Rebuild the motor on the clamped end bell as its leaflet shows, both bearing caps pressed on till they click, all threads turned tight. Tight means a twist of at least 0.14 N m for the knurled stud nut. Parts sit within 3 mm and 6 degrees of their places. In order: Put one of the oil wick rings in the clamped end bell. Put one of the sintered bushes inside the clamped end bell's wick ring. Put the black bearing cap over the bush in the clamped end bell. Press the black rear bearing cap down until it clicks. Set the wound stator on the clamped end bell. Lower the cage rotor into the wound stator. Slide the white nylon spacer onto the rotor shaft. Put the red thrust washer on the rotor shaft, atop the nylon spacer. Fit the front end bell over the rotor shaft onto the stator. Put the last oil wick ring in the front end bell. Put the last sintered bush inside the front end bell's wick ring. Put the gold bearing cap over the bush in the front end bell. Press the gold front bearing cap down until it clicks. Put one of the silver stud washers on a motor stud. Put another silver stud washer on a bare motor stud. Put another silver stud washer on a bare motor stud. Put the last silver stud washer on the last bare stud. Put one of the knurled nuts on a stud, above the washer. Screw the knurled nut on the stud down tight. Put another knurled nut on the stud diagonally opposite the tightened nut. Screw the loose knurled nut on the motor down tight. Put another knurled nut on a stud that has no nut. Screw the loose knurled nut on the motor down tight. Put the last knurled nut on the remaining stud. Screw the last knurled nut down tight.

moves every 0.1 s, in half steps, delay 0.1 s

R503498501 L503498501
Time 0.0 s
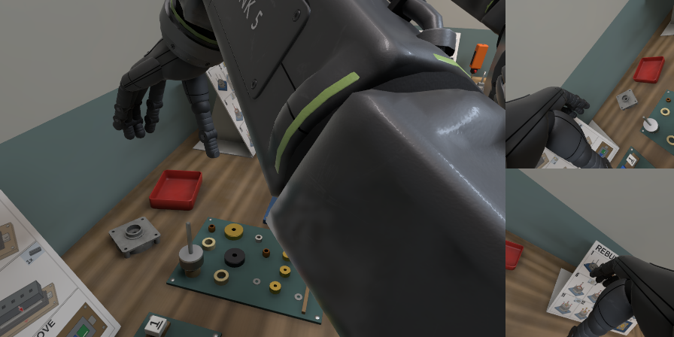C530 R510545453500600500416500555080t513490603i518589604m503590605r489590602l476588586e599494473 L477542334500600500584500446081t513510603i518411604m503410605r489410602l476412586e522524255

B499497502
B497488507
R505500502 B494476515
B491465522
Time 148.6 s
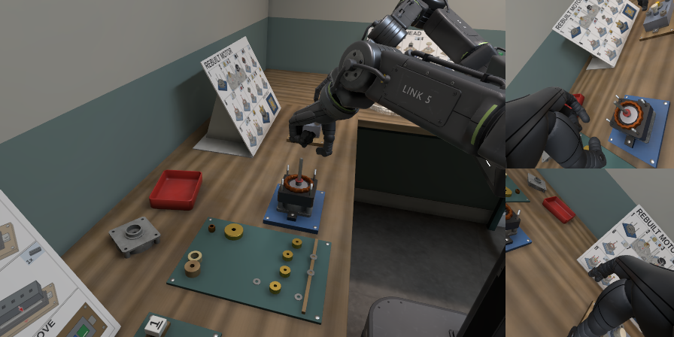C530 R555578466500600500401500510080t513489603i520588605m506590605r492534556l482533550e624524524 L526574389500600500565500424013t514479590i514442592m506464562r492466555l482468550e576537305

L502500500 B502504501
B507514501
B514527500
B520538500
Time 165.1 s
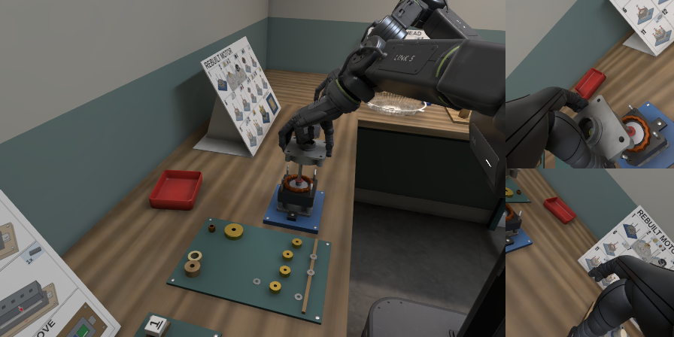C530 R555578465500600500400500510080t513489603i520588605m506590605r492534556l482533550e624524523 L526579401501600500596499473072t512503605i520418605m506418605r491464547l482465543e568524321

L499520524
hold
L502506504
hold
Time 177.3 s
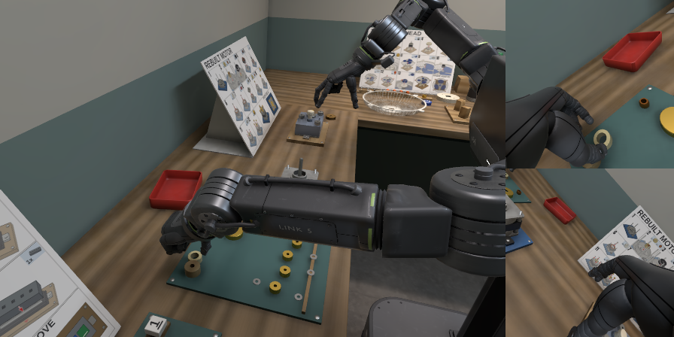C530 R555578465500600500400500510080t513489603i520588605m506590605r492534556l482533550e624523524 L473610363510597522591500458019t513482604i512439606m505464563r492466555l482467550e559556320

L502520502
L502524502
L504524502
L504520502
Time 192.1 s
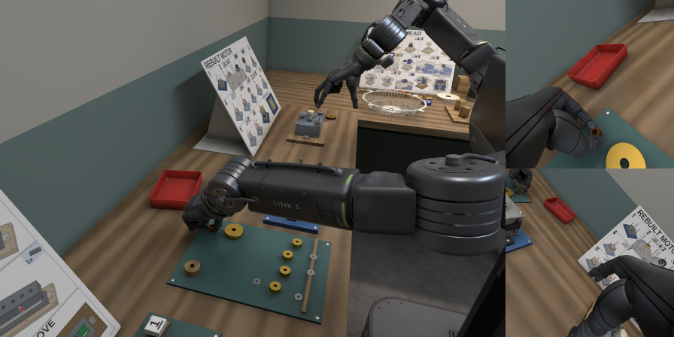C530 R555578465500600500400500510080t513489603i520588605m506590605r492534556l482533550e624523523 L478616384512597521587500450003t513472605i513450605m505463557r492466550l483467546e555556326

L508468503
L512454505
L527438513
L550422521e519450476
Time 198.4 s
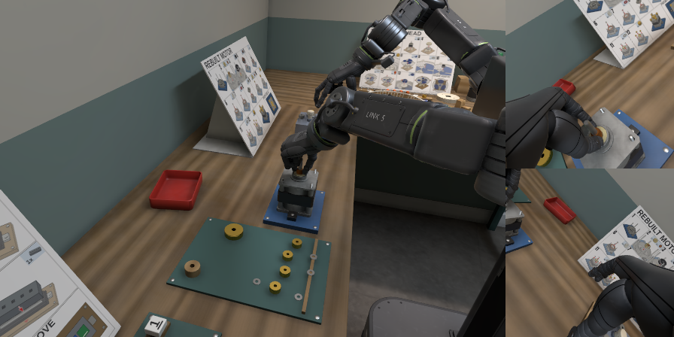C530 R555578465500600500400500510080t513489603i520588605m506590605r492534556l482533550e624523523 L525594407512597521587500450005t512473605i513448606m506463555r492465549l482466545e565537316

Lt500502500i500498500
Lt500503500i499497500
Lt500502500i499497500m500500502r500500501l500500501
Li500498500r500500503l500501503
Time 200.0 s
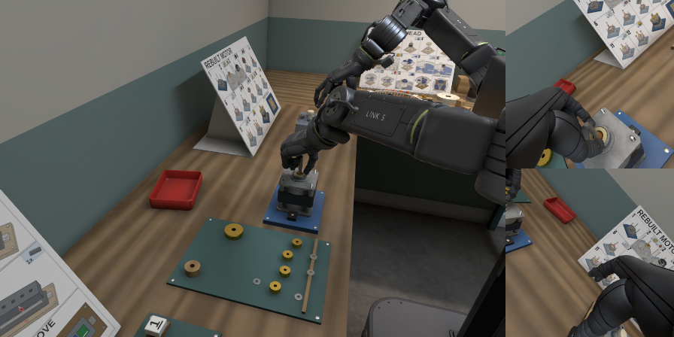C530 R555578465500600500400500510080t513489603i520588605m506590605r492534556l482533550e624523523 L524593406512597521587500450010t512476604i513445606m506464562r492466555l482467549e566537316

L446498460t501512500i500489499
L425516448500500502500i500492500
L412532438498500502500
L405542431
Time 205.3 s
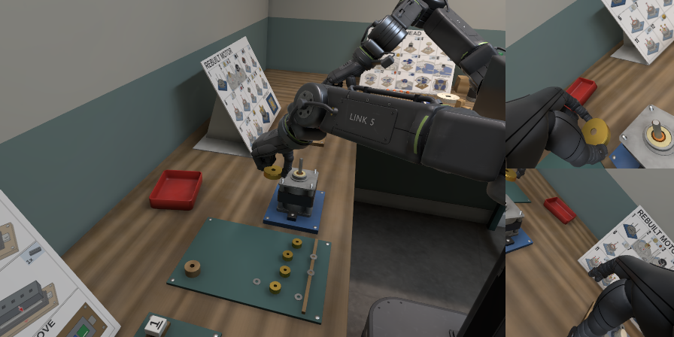C530 R555578465500600500400500510080t513489603i520588605m506590605r492534556l482533550e624523523 L511587397509598518587501451021t513483604i512437605m506462553r491464547l482465543e567536314

L568462546
L552488536
L534508524
L521518512
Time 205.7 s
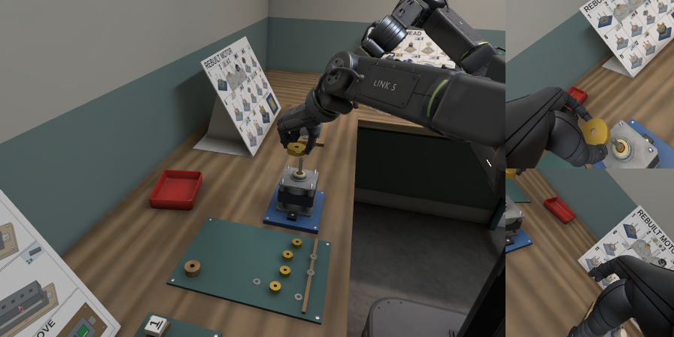C530 R555578465500600500400500510080t513489603i520588605m506590605r492534556l482533550e624523523 L523580405510598518587501451021t513483604i512437605m506462553r491464547l482465543e568531316

L512518505
hold
hold
hold
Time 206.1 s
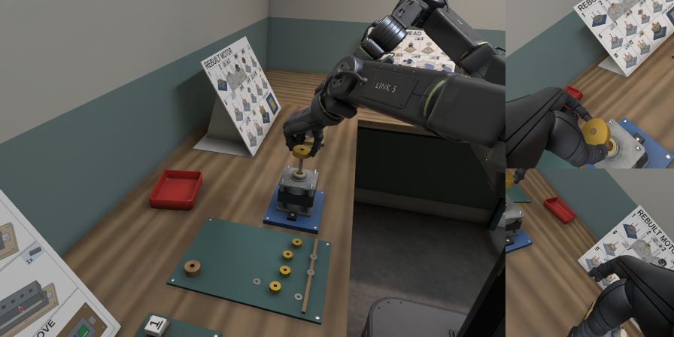C530 R555578465500600500400500510080t513489603i520588605m506590605r492534556l482533550e624523523 L525582407510598518587500451021t513483604i512437605m506462553r491464547l482465543e567532316

hold
L502506500
L502512500e500496504
L504518500e497500506
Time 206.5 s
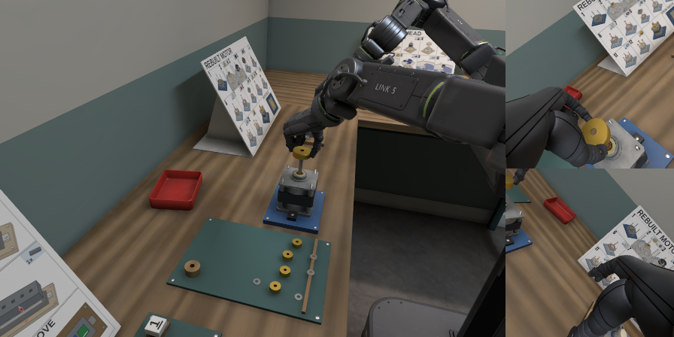C530 R555578465500600500400500510080t513489603i520588605m506590605r492534556l482533550e624523523 L525583407510598518587500451021t513483604i512437605m506462553r491464547l482465543e567532316

L504518500
L504516500
L502514500
L502512500
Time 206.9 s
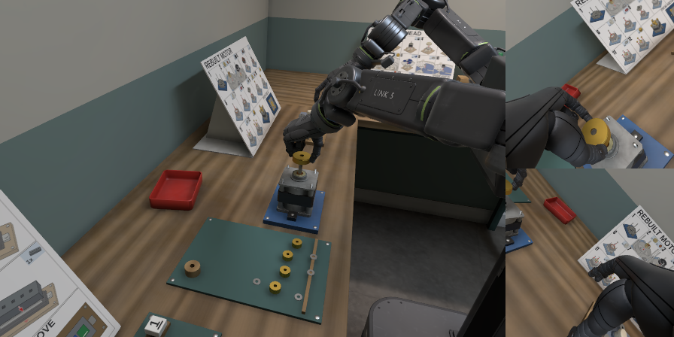C530 R555578465500600500400500510080t513489603i520588605m506590605r492534556l482533550e624523523 L525586407510598518587500451021t513483604i512437605m506462553r491464547l482465543e567532317

L502512500
L502516498
L502520498
L502522498
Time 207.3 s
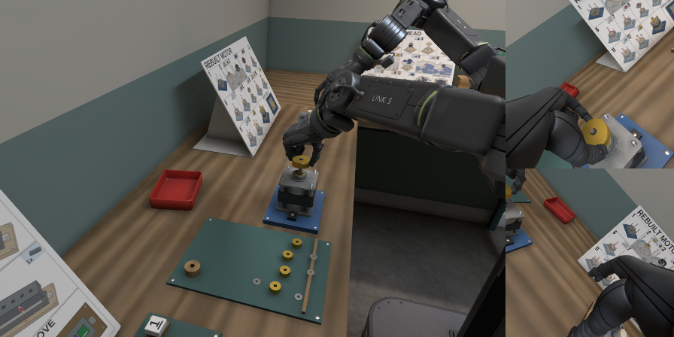C530 R555578465500600500400500510080t513489603i520588605m506590605r492534556l482533550e624523523 L525589407510598518587500450021t513483604i512437605m506462553r491464547l482465543e567533317

L502520498500500502500
L504516498505500511500
L508512497510500519500
L508510497510500517500
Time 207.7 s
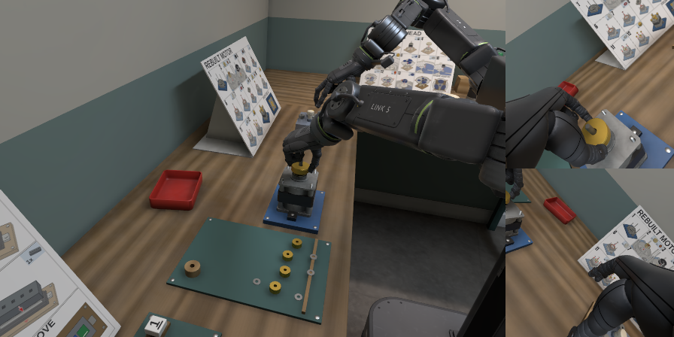C530 R555578465500600500400500510080t513489603i520588605m506590605r492534556l482533550e624523523 L525592406507598519587503451021t513483604i512437605m506462553r491464547l482465543e566535316

L506508497
L504506500
L502504502
L500502502
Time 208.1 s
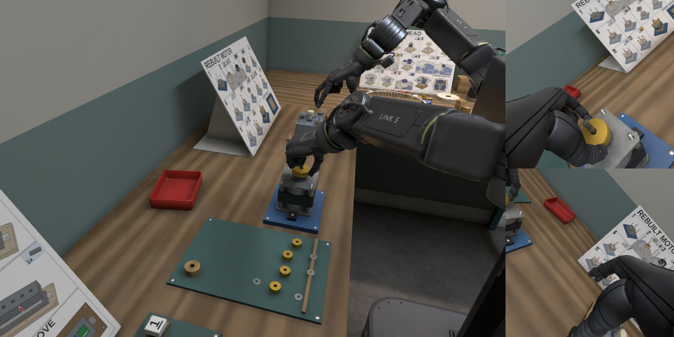C530 R555578465500600500400500510080t513489603i520588605m506590605r492534556l482533550e624523523 L526593406501597523586510451021t513483604i512437605m506462553r491464547l482465543e567537314

L498502502498500496500
L498502502495500489500
L498504502492500485500e489480523
L500504502491500487500
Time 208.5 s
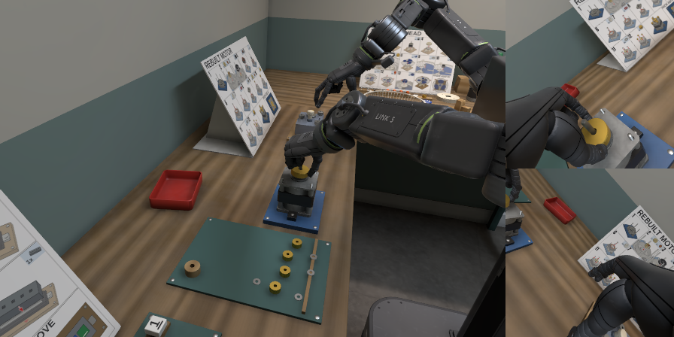C530 R555578465500600500400500510080t513489603i520588605m506590605r492534556l482533550e624523523 L525594407506598521587505451021t513483604i512437605m506462553r491464547l482465543e566536315

L502502502493500491500
hold
L502500498498500498500
hold
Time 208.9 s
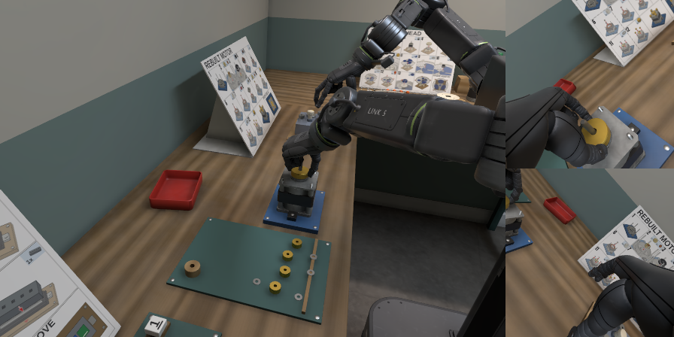C530 R555578465500600500400500510080t513489603i520588605m506590605r492534556l482533550e624523523 L525595407510598518587500450021t513483604i512437605m506462553r491464547l482465543e565535317

hold
hold
Lt500491499i501509499
Lt500497500i500503500
Lt500501500i500499500
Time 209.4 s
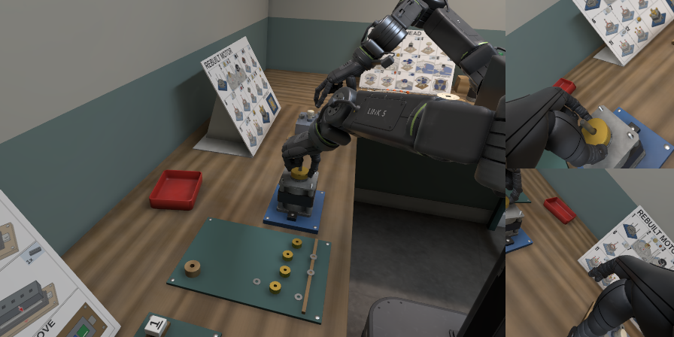C530 R555578465500600500400500510080t513489603i520588605m506590605r492534556l482533550e624523523 L525595407510598518587500450021t513483604i512437605m506462553r491464547l482465543e565535317

Lt500501500i500499500
Lt500502500i500498500
Lt500502500i500498500
hold
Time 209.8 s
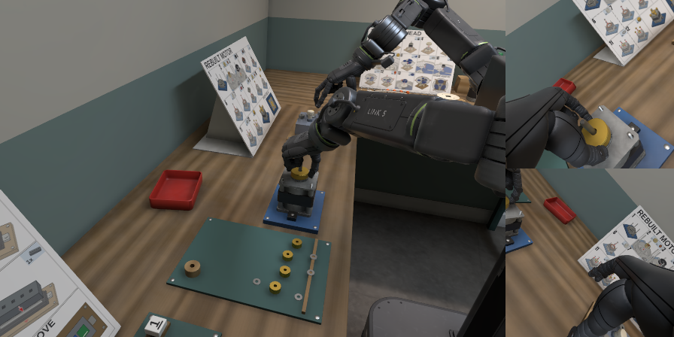C530 R555578465500600500400500510080t513489603i520588605m506590605r492534556l482533550e624523523 L525595406510598518587500450024t512485605i512435605m506462553r491464547l482465543e565535317

Lt500502500m500501502r500500501l500500501
L502496500m500500505r500501504l500501504
L502488500m500501506r500501503
L500478502t500496500i500503500m500500507r500502507l501502506
L500478502t500495500i500505500r500501505
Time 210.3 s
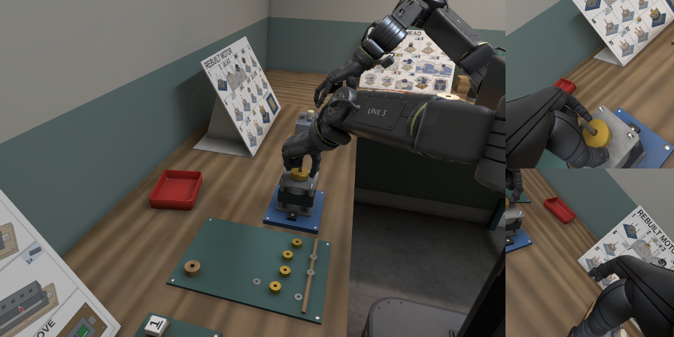C530 R555578465500600500400500510080t513489603i520588605m506590605r492534556l482533550e624523523 L525594407510598518587500450026t512487605i512434605m506463557r491465550l482466546e565534317

Lt500495500
Lt500495500i500505500
Lt500496500i500505500
Lt500496500i500505500
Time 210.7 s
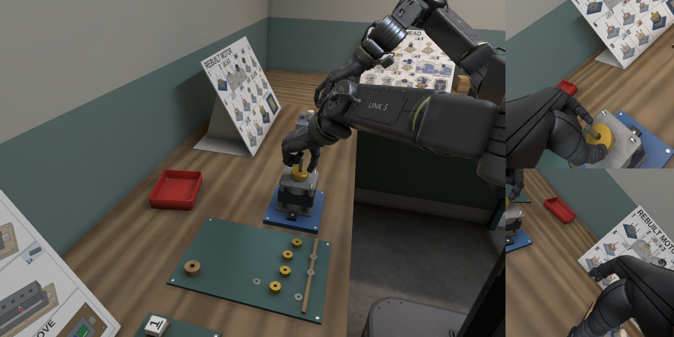C530 R555578465500600500400500510080t513489603i520588605m506590605r492534556l482533550e624523523 L525592407510598518587500451019t512482605i512438605m506463562r491466555l482468550e566534317

L502498498t500496499i501505499
Lt500498500i500502500
Lt500497499i500503499
Lt501493499i501507499m500500498r500500498l500499499
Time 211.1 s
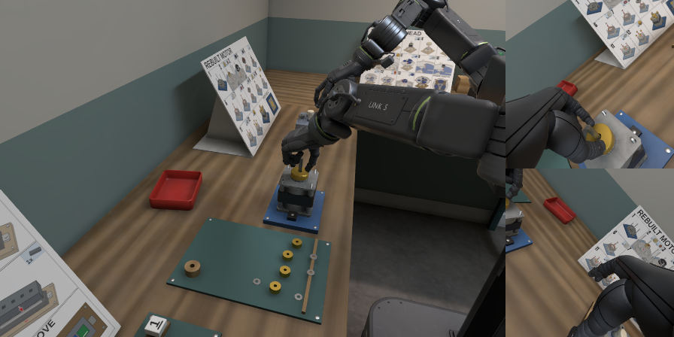C530 R555578465500600500400500510080t513489603i520588605m506590605r492534556l482533550e624523523 L525592407510598518587500450012t513478604i513444605m506463562r491466555l482468550e566534317

Lt500497500i500503500m499500501r500500501l500499500
Lt500498501i500502501r500500501
Lt499500500i500499500m500500501r500500501
Lt500493498i501506498m500500498r500500498l500500499
L502500500t500499500i500501500m501500500r501500500l500501500
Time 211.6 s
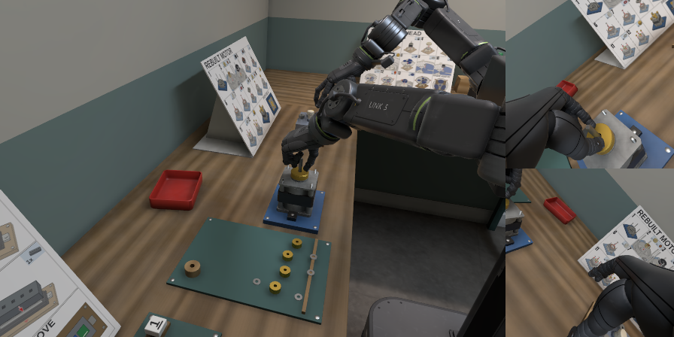C530 R555578465500600500400500510080t513489603i520588605m506590605r492534556l482533550e624523523 L525592407510598518587500450006t513474604i513447605m505463562r491466556l482467550e566534317

L502504500t500496499i500504499m500500499r500500499
L502508500t501494498i501506498m500500498r500500498l500500498
L502508500t500502501i500498501m499500501r500500501l500500501
L502508500t500503501
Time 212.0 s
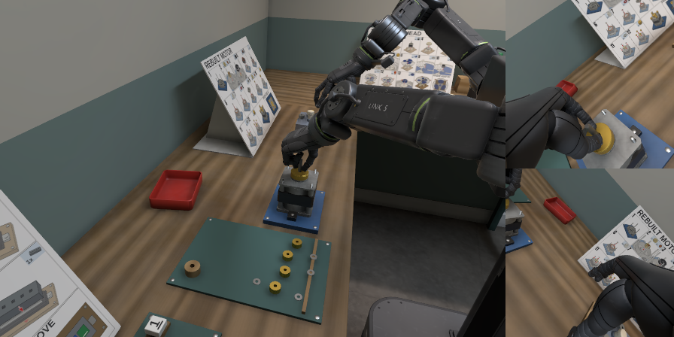C530 R555578465500600500400500510080t513489603i520588605m506590605r492534556l482533550e624523523 L525593407510598518587500451000t513469603i514452603m505463560r492466554l482467549e566534317

L502508500t500499500i500501500m500500501r500500501l501500501
L502510500m500500497r500500498l501500498
L502512500t500501500i500499500m500500497
L502512500
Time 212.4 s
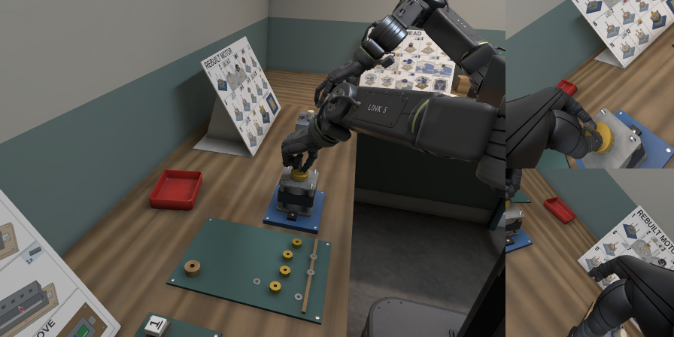C530 R555578465500600500400500510080t513489603i520588605m506590605r492534556l482533550e624523523 L525593407510598518587500450000t513470603i514451604m505463561r492466555l482467549e565534317

L502512500t500499500i500500501r500499499l500499499
Lt500496499i500504499
Lt501492498i501508497m500500497r500500498l500500498
Lt500494499i500505498r500500498l500500498
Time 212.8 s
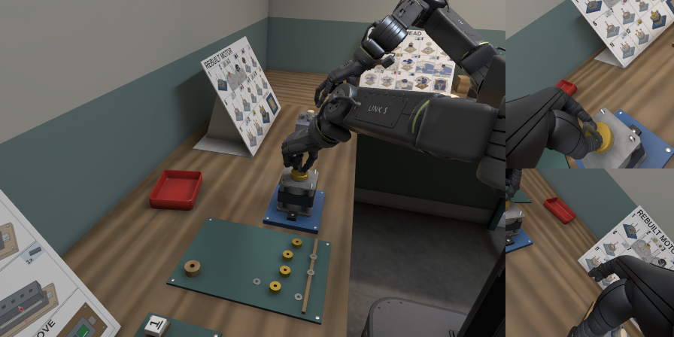C530 R555578465500600500400500510080t513489603i520588605m506590605r492534556l482533550e624523523 L525593407510598518587501450000t513470603i514451605m505464559r492466553l482467547e565534317

Lt500497500i500502500r500500498
Lt500501501i500497501l500499499
L498508498t500501500i500499500
L497502494t500500499i500500499m500500501r500500501l500500501
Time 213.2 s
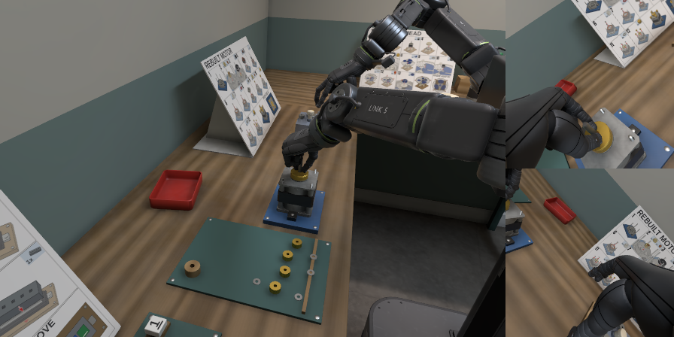C530 R555578465500600500400500510080t513489603i520588605m506590605r492534556l482533550e624523523 L525593407510598518587500450000t513469603i514452604m505463556r492466550l482466545e565534317

L494498483498496500500t500501500
L489496471496492500500t499502500i500499500
L485498454496488502500t499502500i500498500
L478502439496486502500t499503500i500497500e520524464
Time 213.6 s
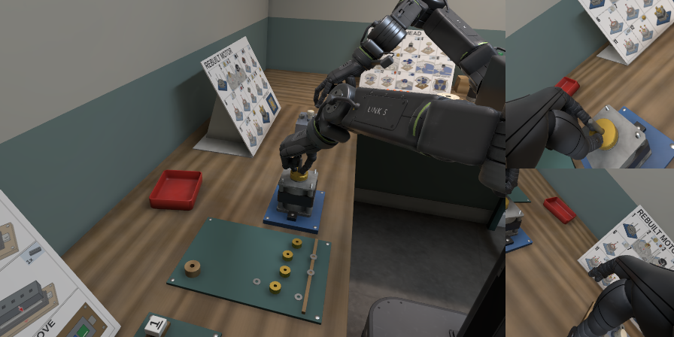C530 R554578466500600500400500510080t513489603i520588605m506590605r492534556l482533550e624523523 L523593404510598517588499453001t514470603i514451604m505463557r492466551l482467546e566535316

L479510437496486502500t499504501i499496501m500500501r500500501l500500501
L482518446494486501500t499505501i499495501m500501503r500500502
L488518464494488501500i499495501l500500501
L494512481t500503501m500500503l500500501
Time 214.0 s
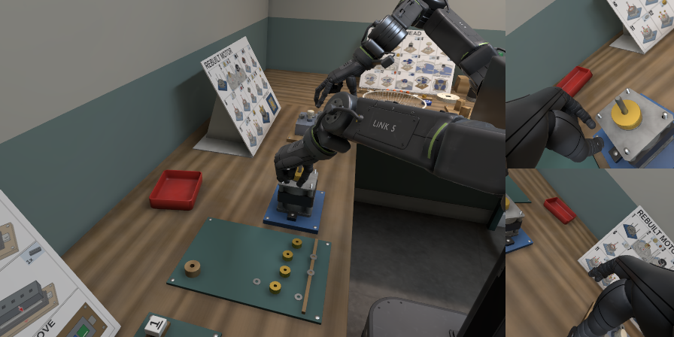C530 R555578465500600500400500510080t513489603i520588605m506590605r492534556l482533550e624523523 L519596394508599515592499461008t512476604i513446605m505464560r492466553l482467547e570539310

Lr500500502l500500501
Lt500502500l500500501
Lt500501500m500500501l501501502
hold
Li500499500
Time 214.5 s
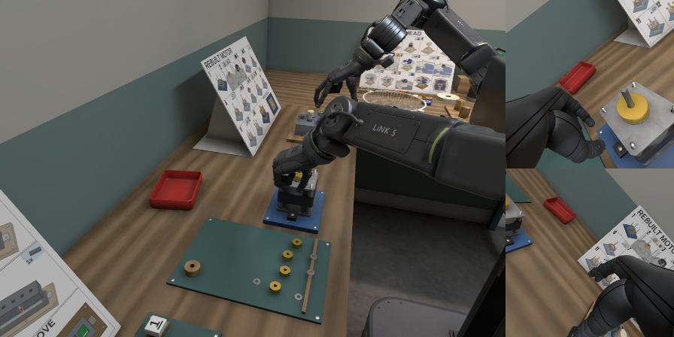C530 R555578465500600500400500510080t513489603i520588605m506590605r492534556l482533550e624523523 L519596393507599514593499462011t512478604i513444605m505464562r492466555l482467549e570539310

Lt500503501i499495501
Lt500513502i499484502
Lt500524501i500477501
Lt500528498i500473498
Lt501521497
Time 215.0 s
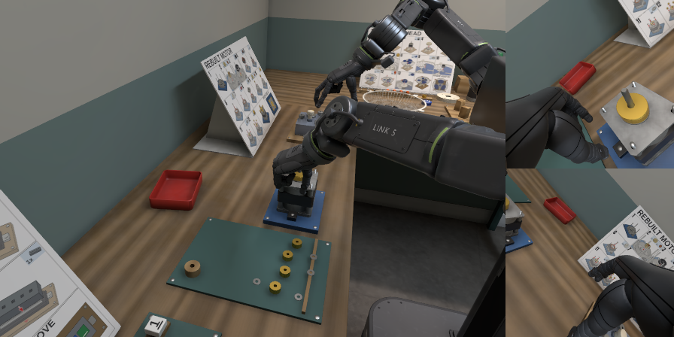C530 R555578465500600500400500510080t513489603i520588605m506590605r492534556l482533550e624523523 L519596393507599514593499462030t512489606i512429607m505464562r492466555l483468550e570539310

hold
hold
Li501499500
L502498498t500498500i501507501
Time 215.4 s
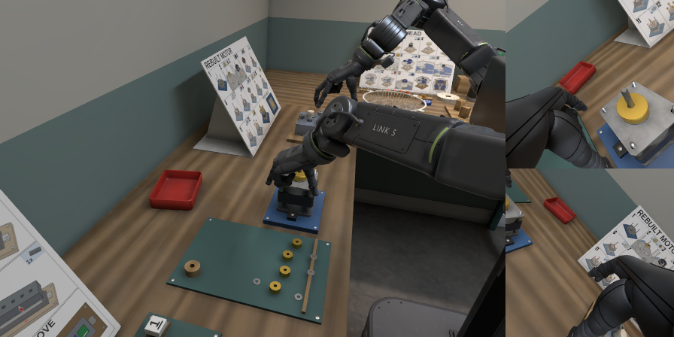C530 R555578465500600500400500510080t513489603i520588605m506590605r492534556l482533550e624523523 L519596393507599514593499462060t513510604i512412604m505464562r492466555l483468550e570539310

L499494492498494502500t499493501i500512496
L494490481496486502500t500490498i500512494
L488494464494482503500t500487492i500511487
L480504446492480503500t500487487i500510490
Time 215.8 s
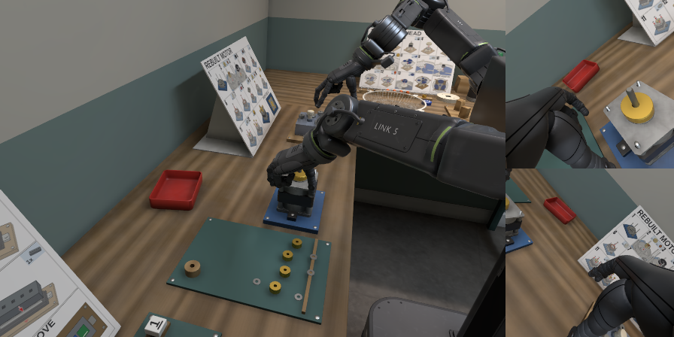C530 R555578465500600500400500510080t513489603i520588605m506590605r492534556l482533550e624523523 L518595391506599513594499466045t513501604i513425600m505464562r492466555l483468550e570539310

L470518422492480503500t500490488i501510493e519532470
L462530401492480501500t500490493i501510498
L456540389492480501500t501490497i501508500
L454544382492480501500t501489499
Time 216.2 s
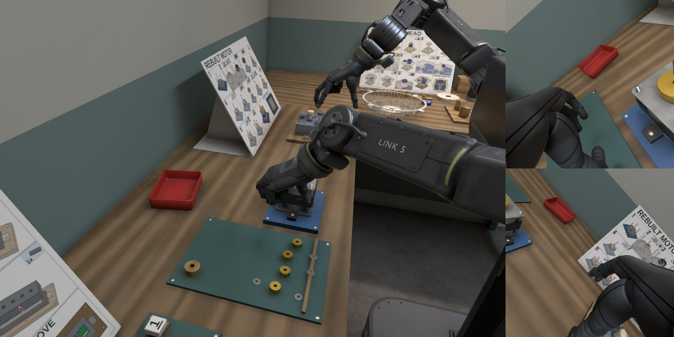C530 R555578465500600500400500510080t513489603i520588605m506590605r492534556l482533550e624523523 L513599378504599509597499477024t513488591i514437591m505464562r492466555l483468550e573543305

L454548384492480503500t500494500
L458550389492478503500t499501500i500502499
L464550406492478503500t499505500i500502500
L474550427490480503500t500499500i500502500
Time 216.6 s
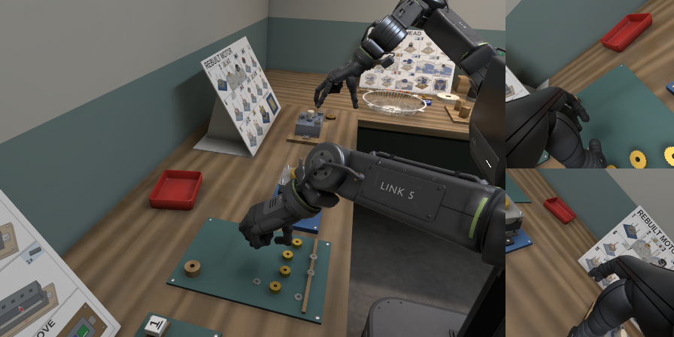C530 R555578465500600500400500510080t513489603i520588605m506590605r492534556l482533550e624523523 L505607359502600506599499489016t513481591i514441591m505464562r492466555l483468550e578549299

L483544454490480503500t501497500
L491538475492480503500t501496500
L497524490494486503500t500500499i500502499
Lt501497499i501505499m500500499r499500499l500499499
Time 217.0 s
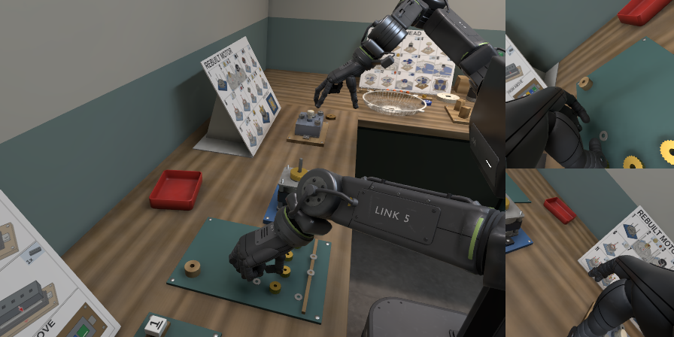C530 R555578465500600500400500510080t513489603i520588605m506590605r492534556l482533550e624523523 L502614351501600501600499500014t514480591i514443592m505464562r492466555l483468550e578552299

Lt500501500i500501500m500500501r499500500l500499500
Lt500497499i500502499m500499500
Lt500499500i499497500m500500501r500500501l500500501
hold
L502504504
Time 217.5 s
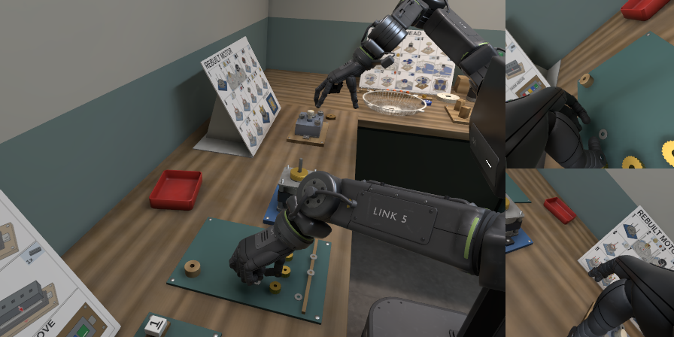C530 R555578465500600500400500510080t513489603i520588605m506590605r492534556l482533550e624523523 L501615351500600500600500502011t514478590i515445591m505463562r491466555l482467550e578552299

L501514508i500499501
L501520510
L501522510
L501520506
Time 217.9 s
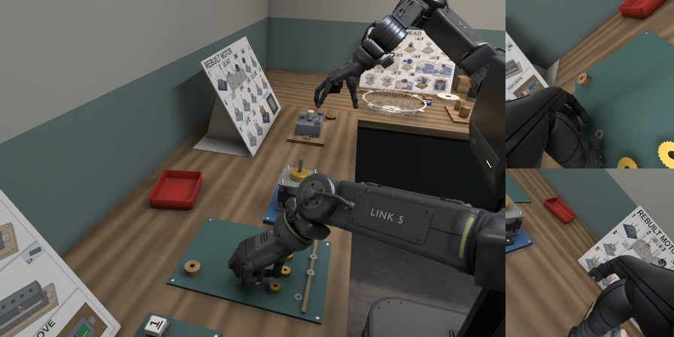C530 R555578465500600500400500510080t513489603i520588605m506590605r492534556l482533550e624523523 L501617351500600500600500502012t514478590i514443592m505464562r492466556l482467550e577553300

L502516502
L502510500
hold
L502502502
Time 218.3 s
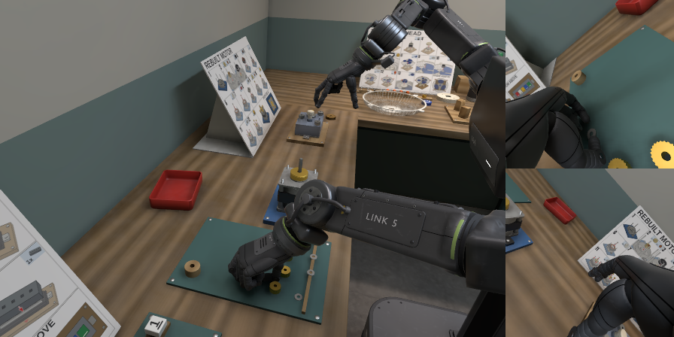C530 R555578465500600500400500510080t513489603i520588605m506590605r492534556l482533550e624523523 L501620352500600500600500502012t514478590i514443592m505464562r492466556l482467550e576553301

hold
Lt500496500i500505500
hold
hold
Lt501498500i501505500
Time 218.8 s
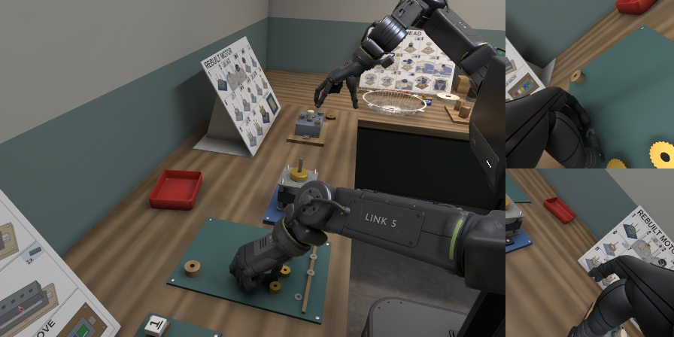C530 R555578465500600500400500510080t513489603i520588605m506590605r492534556l482533550e624523523 L501621352500600500600500502007t514475590i515447591m505464562r492466556l482467550e576553301

hold
Lt500498500i500504500
Lt500498500i500504500
Li500504501
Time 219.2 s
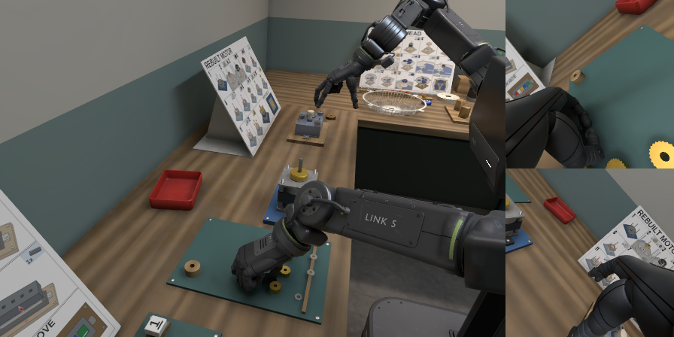C530 R555578465500600500400500510080t513489603i520588605m506590605r492534556l482533550e624523523 L501621352500600500600500502003t515473590i515451591m505464562r492466556l482467550e576553301

Lt500497501i500504501
Lt500496500i501504500
Lt500496500i501504500
Lt500496500
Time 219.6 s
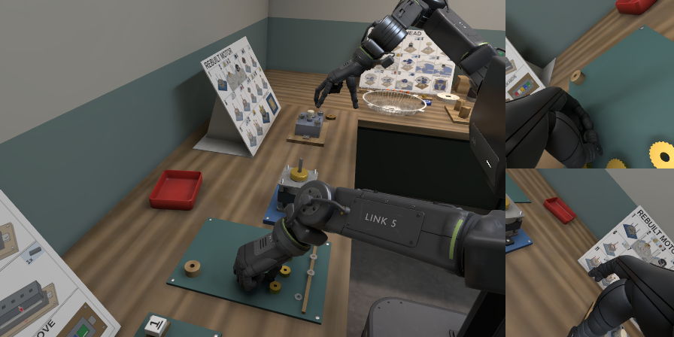C530 R555578465500600500400500510080t513489603i520588605m506590605r492534556l482533550e624523523 L501621352500600500600500502000t515469591i516456591m505464562r492466556l482467550e576553301

Lt500496500
Lt500496500
Lt500500499
Lt500497498i500504498m500500499r500500499l500500499
